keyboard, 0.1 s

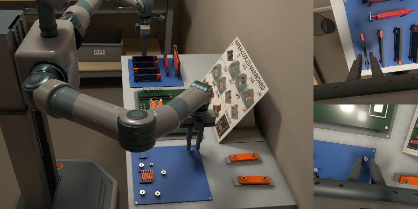R 176 976 994, 0 100 0, 99 0 10, 25. L -34 940 1654, 0 100 0, 10 0 -99, 23. Base. Camera 1863, 2 61 79, 100 -4 0

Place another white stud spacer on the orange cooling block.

R> f3
